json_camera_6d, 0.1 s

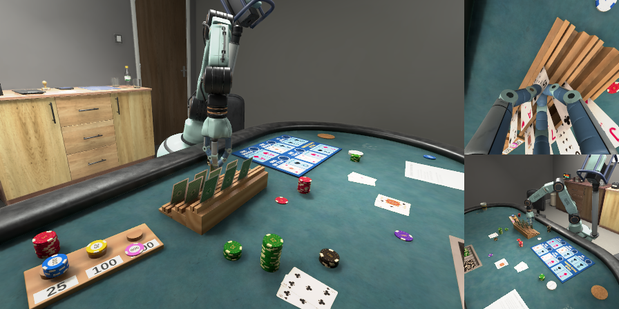R -50 26 770, -4 93 36, 81 24 -54, 1, tips 0 -9 147, 7 5 147, -7 5 147. Base. Camera 1148, 5 -94 -35
{"arm": {"position": [-0.050, 0.026, 0.770], "rotation": [0.587, -0.269, 0.764, 0.809, 0.242, -0.536], "gripper": 0.001, "thumb": [0.000, -0.009, 0.147], "index": [0.007, 0.005, 0.147], "middle": [-0.007, 0.005, 0.147]}, "base": [0.000, 0.000, 0.000]}

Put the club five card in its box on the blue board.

{"arm": {"position": [-0.052, 0.016, 0.768], "rotation": [0.587, -0.269, 0.764, 0.809, 0.243, -0.535], "gripper": 0.000, "thumb": [0.000, -0.007, 0.145], "index": [0.004, 0.003, 0.144], "middle": [-0.003, 0.002, 0.144]}, "base": [0.000, 0.000, 0.000]}
